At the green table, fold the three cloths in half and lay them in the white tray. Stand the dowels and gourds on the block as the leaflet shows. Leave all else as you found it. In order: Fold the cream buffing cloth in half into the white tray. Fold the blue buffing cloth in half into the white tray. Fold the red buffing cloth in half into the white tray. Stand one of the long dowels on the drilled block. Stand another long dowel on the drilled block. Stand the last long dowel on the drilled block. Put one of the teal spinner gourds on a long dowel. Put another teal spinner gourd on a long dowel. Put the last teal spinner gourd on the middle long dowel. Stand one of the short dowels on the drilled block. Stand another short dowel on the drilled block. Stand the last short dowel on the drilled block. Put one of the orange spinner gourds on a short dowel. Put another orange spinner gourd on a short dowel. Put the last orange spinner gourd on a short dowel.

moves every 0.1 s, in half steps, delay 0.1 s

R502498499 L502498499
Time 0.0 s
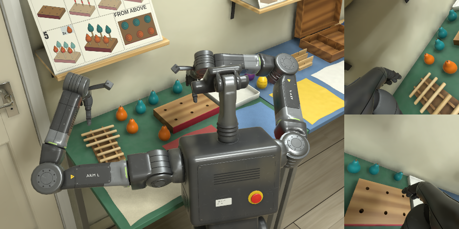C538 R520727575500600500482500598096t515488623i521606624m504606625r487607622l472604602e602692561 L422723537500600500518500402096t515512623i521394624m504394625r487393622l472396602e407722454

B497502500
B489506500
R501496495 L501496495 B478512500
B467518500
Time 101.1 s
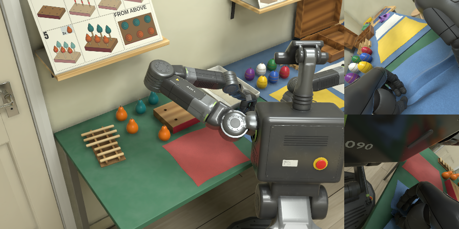C538 R603766551498600499416498447012t515537622i521562625m504565625r487559622l472561610e697710586 L581766589501600501415502447007t515459621i521438624m504436625r488440622l472439609e487696556

Lt500510503m500501501r500502500l500502500
Lm500501500
hold
Lm500501500r500501500
R504504500
R504502500 L500500496
R504498500t500493502 L500496496
R503492498 L500490496i500501500l500501500
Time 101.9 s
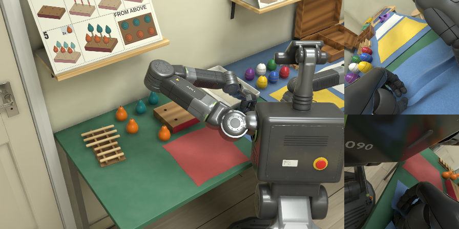C538 R603766551498600499416498447016t515533623i521562625m504565625r487558622l472560610e697710586 L581766589501600501415501447008t515461622i521438625m504438625r488443622l472441609e487696556

R502488496501500497500l500499500 L500486496
R502484496 L500484496r500501500
R501484497 L501484497t500506500i500494500m500495500r500489500l500490500
R502484499t500498500i500503500m500504500r500509500l500509500 L501484497498500501500t500511500i500488500m500489500r500489499l499485500
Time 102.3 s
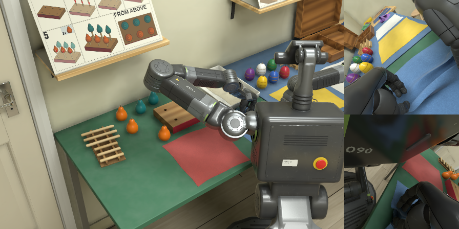C538 R604764551500600500416500446019t515529624i521563625m504563625r487558622l472560609e697709586 L581763588501600501415501447015t515468624i521439625m504438625r488443622l472441609e487695554

R502486499t500492500i500509500m500509500r500512500l500512500 L502484499t500515500i500484500m500485500r500484500l500482501
R502490499500502500500t500487500i500514500m500514500r500516500l500517500 L502488499r500489500l500487500
R501494497t500488500i500512500m500512500l500513500 Lr500489500l501492500
R501496497r500509500l500510499
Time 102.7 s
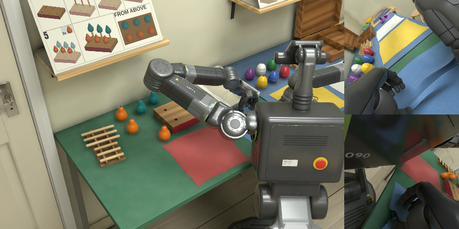C538 R604761551500600500415499447033t515523624i521571625m504571625r487570622l472571610e697707586 L581761588500600500415500447043t515482624i521424625m504424625r488427622l471423610e487694554

hold
Lr500499500
L501498497
hold
hold
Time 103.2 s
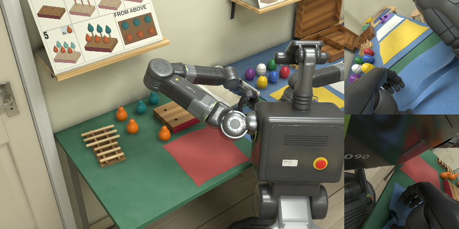C538 R603761551500600500415500447048t515515624i521578625m504578625r487578622l472581609e697707586 L581761588500600500415500447048t515485624i521422625m504422625r488421622l472420609e487694553

L502498499
R502500499
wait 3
Rt500496500i500504500m500504500r500505500l501504500 L501496497t500504500i500496500m500496500r500496500l500495500
R500496500
R500494500l501502500 L501494497
R501492497r500501500l500500501 L500494496
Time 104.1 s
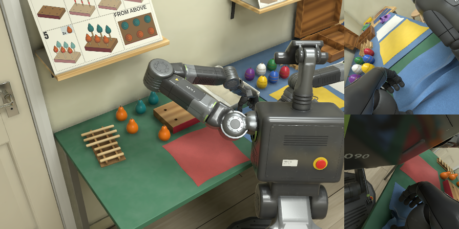C538 R603761551500600500415499447053t515513624i521581625m504581625r487582622l473585609e697707586 L581760588500600500415500447053t515487624i521419625m504419625r488418622l472416610e487693553

R501492497 L500492496
R501492497 L500492496502500499500
R500492500 L501492497
R500494500 L501494497
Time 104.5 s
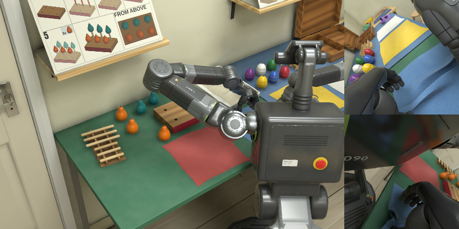C538 R603759551500600500415500447056t515511624i521582625m504582625r487583622l473585610e697707586 L580759587501600500415501447055t515488624i521418625m504418625r488417622l472415609e486693552

R499494498500498500500 L501494497
R501492497 L500492496
R501492497 L500492496
R502492499 L500492496
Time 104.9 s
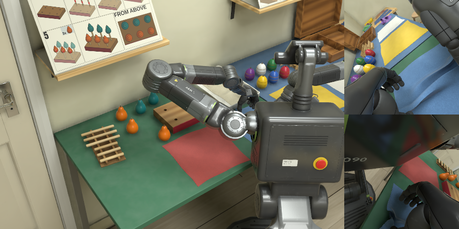C538 R603758551500600499416500447056t515511624i521582625m504582625r487583622l473585610e697706586 L580758587501600501415501447055t515488624i521418625m504418625r488417622l472415609e486693551

L501494497
R500496500
hold
hold
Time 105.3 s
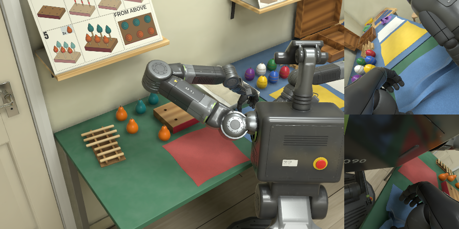C538 R603757551500600500415500447056t515511624i521582625m504582625r487583622l473585610e697706586 L580757587501600501415501447055t515488624i521418625m504418625r488417622l472415609e486693551

hold
R502500499499500503500t500506500i500495500m500495500r500494500l500496499
R503504501m500490500r500490500l500491499
R504508502499500503500i500495500m500495500r500495500l500491499
R502510503498500504500t500504500i500495500m500495500r500495500l500495500
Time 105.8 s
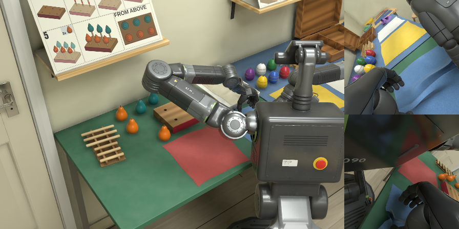C538 R603758551499600499416498447048t515515624i521578625m504578625r487578622l473580609e697707586 L580757587501600501415501447055t515488624i521418625m504418625r488417622l472415609e486693551

R502510503498502504500t500504500i500495500
R502510503498502504500m500497500
R502510499499500503500t500500501i500499500m500500501
R501512497t501508499i500496499m500498500e500502500
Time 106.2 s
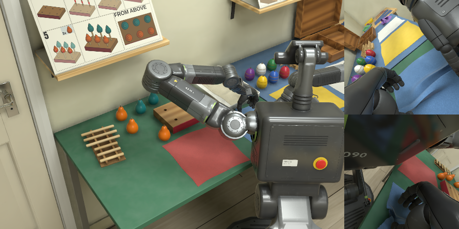C538 R603760552497600497415496447038t515519624i521573625m504573625r487573622l473575609e699710586 L580757587501600501415501447055t515488624i521418625m504418625r488417622l472415609e486693551

R501512497t500501500i500499500m500499500
R502512499t500501500i500500501m500499500
R502510499i500502501
R502510499i500501500
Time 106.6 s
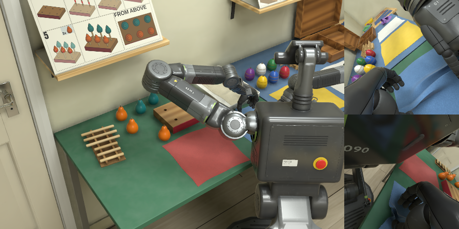C538 R603763552496600497415495447034t515522624i521571625m504572625r487573622l473575609e699711586 L580757587501600501415501447055t515488624i521418625m504418625r488417622l472415609e486693551

R502508499
R501506497
R501502497
hold
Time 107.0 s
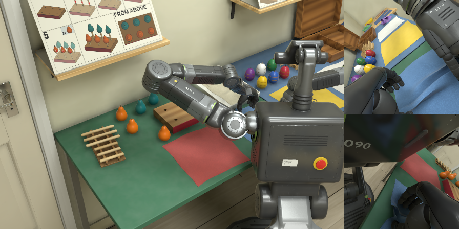C538 R603765552496600497415495447036t515521624i521572625m504572626r487573622l473575609e699712586 L580757587501600501415501447055t515488624i521418625m504418625r488417622l472415609e486693551

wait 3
R502500499t500505500i500495500m500494500r500495500l500495500
R502500499499500503500
R502500499498500504500t500505500i500495500m500494500r500494500l500495500
R502500499498500504500t500506500i500495500m500494500r500494500l500495500
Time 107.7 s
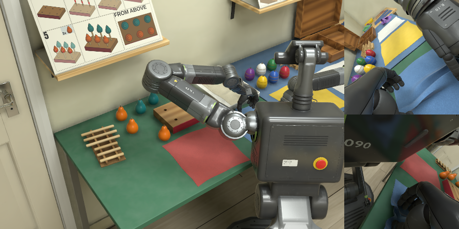C538 R603765553495600497415495447030t515522625i521568625m504567626r487569622l472571609e699712586 L580757587501600501415501447055t515488624i521418625m504418625r488417622l472415609e486693551

R501502497498500504500i500495500m500494500r500494500l500495500
R501502497t500507500i500495500m500494500r500494500l500495500
R501502497499500503500t500502499i500495500m500494499r500494500l500495500
Ri500495500m500494500r500494500l500495500
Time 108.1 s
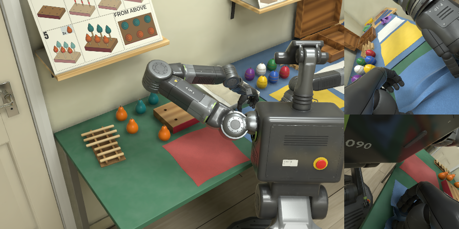C538 R603765553494600496415493447023t515524625i521562625m504560626r487562622l472565609e700713585 L580757587501600501415501447055t515488624i521418625m504418625r488417622l472415609e486693551

Ri500495500m500495500r500494500l500495500
Ri500494500m500495500r500494500l500495500
Ri500494500m500494500r500494500l500495500
Ri500494500m500494500r500494500l500495500
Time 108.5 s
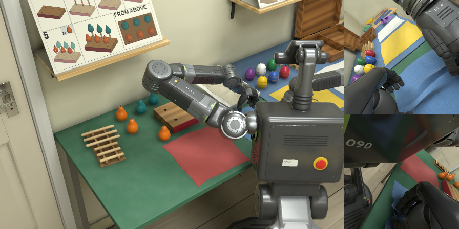C538 R603765552493600496416492447017t515523624i521557626m504554625r487554622l472559609e701714585 L580757587501600501415501447055t515488624i521418625m504418625r488417622l472415609e486693551

Ri500493499m500494500r500494500l500495500
Ri500493499l500495500
Rt501510499m500498499r500497499l501494500
Rt502526493i499489495m501494496
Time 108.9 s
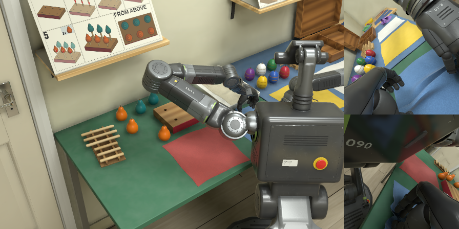C538 R603765552493600496416492447011t515523624i521550626m504547626r487548622l472553609e701714585 L580757587501600501415501447055t515488624i521418625m504418625r488417622l472415609e486693551

Rt504540485i498482491m501490494
Rt504539482i498482490m501490494
hold
hold
